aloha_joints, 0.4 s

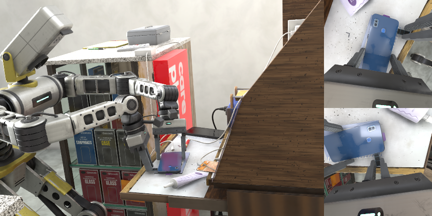R joints 89 30 -86 86 -101 84 -135, 543 -113 22, 24 5 -97, 21 -98 1, 13. L joints 88 6 -87 49 -81 73 -36, 589 -23 20, 8 -36 -93, -97 -23 0, 72. Torso joints 180. Camera 979 -1195 523, -32 91 -26, 95 30 -9
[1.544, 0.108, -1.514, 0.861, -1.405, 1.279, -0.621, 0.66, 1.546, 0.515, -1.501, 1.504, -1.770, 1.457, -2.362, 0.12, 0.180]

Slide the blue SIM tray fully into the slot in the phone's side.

[1.544, 0.108, -1.514, 0.861, -1.405, 1.279, -0.621, 0.61, 1.545, 0.508, -1.502, 1.491, -1.771, 1.454, -2.368, 0.07, 0.180]
